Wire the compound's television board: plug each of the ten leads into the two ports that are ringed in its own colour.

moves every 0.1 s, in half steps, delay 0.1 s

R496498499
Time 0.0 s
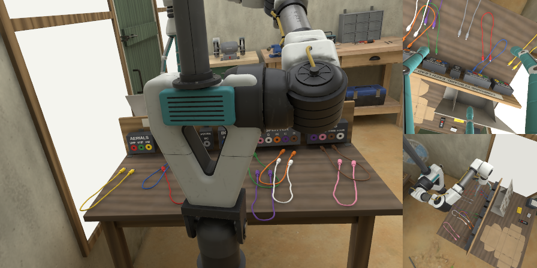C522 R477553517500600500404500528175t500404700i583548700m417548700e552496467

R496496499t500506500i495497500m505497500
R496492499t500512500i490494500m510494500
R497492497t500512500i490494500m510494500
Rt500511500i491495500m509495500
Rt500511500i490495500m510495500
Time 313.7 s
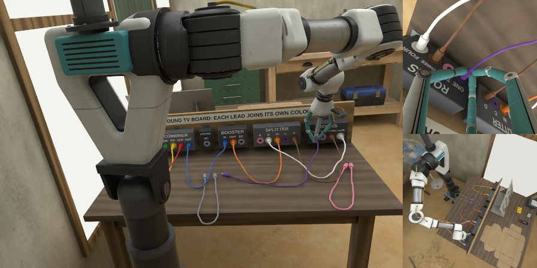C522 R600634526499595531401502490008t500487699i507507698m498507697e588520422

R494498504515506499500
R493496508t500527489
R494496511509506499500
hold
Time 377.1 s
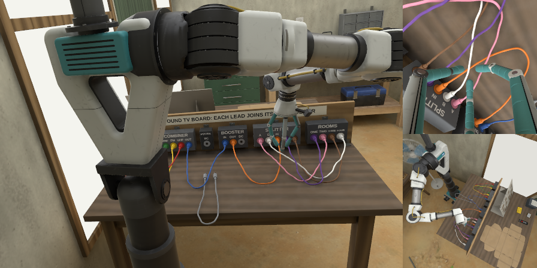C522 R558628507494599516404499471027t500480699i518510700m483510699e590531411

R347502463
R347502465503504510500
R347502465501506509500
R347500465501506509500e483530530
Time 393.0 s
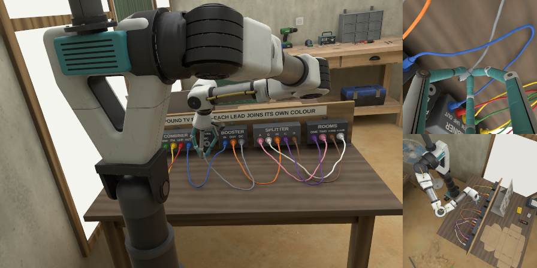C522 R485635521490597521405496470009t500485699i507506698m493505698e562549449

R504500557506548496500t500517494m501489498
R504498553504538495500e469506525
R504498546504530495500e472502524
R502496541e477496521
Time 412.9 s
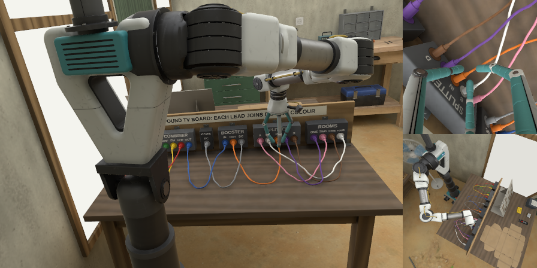C522 R562634527502599513407507464028t500479699i518510700m482510699e581536431

hold
Ri499500500
hold
Rt500502500i497499500m502499500
R498502499t500505500i496498500m504498500
R497504501502500501500i496498500
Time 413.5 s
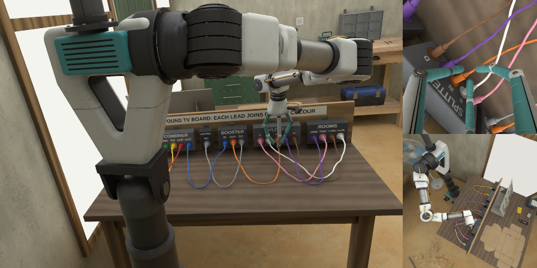C522 R562635528502599514407507464026t500480699i517510700m484509699e581537431

Rt500505500i495497500m504498500
R499500502t500505500i495497500m504498500
Rt500505500i495497499m504498500
Rt500505500i494497499m504497500
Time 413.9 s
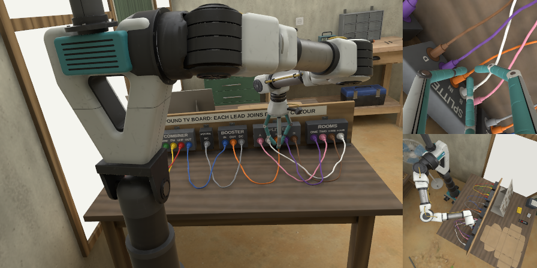C522 R562635528502599514407507464016t500487699i516509701m489507699e581537431

Rt500505500i493496499m504497500
Rt500499500i498498499m504497500
Rt500505498i492495497m505497498
Rt500511496i485491494m512493495
R498496499t500517494i478487491m518489491
R497494497t500517494i477487491m518488491
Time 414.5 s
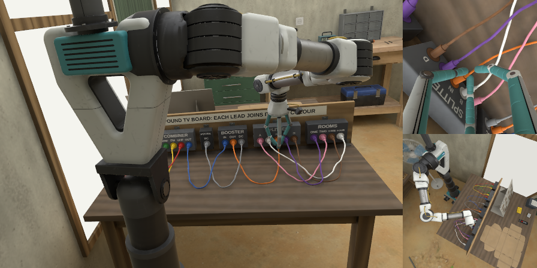C522 R563636528502599514407507464009t500491699i514508700m494505699e581537431

hold
R496492494t500515494
R496494494
Rt500510496i487492494m512491494
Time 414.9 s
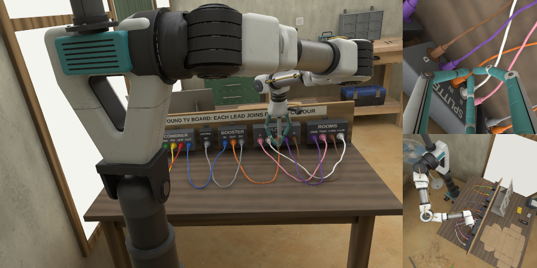C522 R562635528502599514407507464006t500492699i511507700m494505699e581537431

Rt500506498i492495496m507494497
Rt500508498i490494496m509493496
Rt500507498i492495497m507495497
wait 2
R497496497
R496496494
R496496492
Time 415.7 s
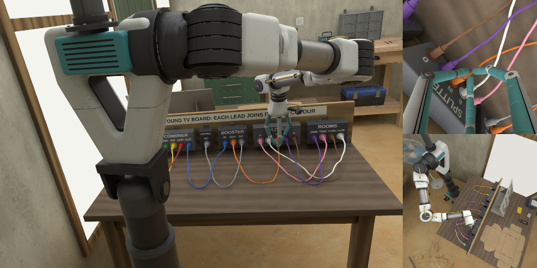C522 R562635527502599514407507464007t500491699i511507699m493505699e581537430

R496496492
R496496492
Rm508495497
Rt500509497i491494496m510494496
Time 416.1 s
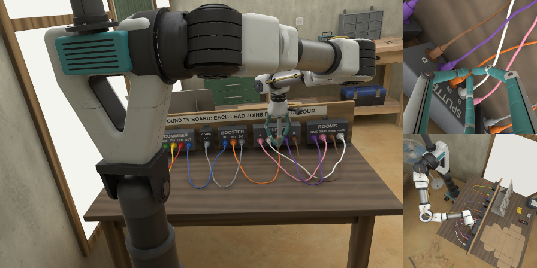C522 R562635526502599514407507464006t500491699i510506699m493504699e581537430

Rt500510496i489493495m512493494
Rt500512496i487492495m514492494
Rt500513495i485491494m516491493
Rt500514495i485491494m517491493
Rt500508497i490494496m511494495
R498496495t500497499i500500499m499501499
R496496492t500490500i507504500m491505500
Rt500489500i509505501m490506500
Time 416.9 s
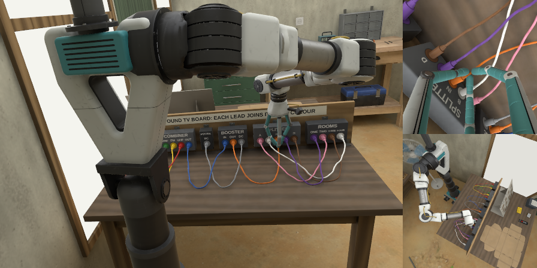C522 R562635526501599514407507464006t500490699i508505698m492504699e582537430

R498496495t500492501i510505502m491505501
R498494495i504502501m497502501
R499484491i501500500
R499470487t500501500i499499500
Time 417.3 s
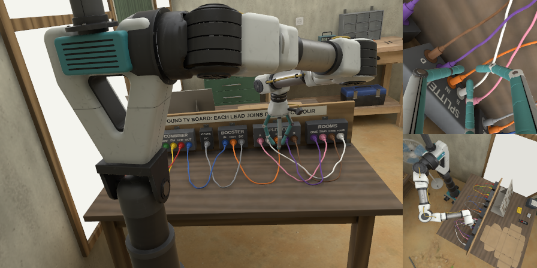C522 R562635525502599514407507464027t500480699i518510700m483510700e582537429

R497450480e516476480
R495432473t500497500i502501500m497501500e522462476
R493412457t500491500i507505500m492504500e529458455
R491400437t500486500i512507500m488507500e534454442
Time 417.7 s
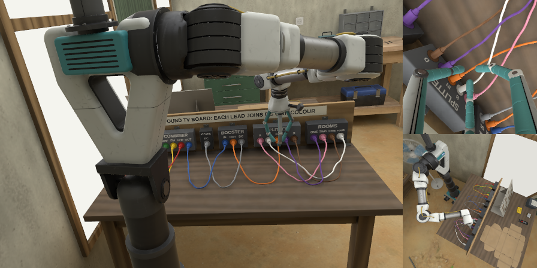C522 R562627523502599515407507464029t500479699i518510700m481510700e585532425

R488398419t500487500i512507500m489507500
R487404408
R487418410i503502500
R489432421
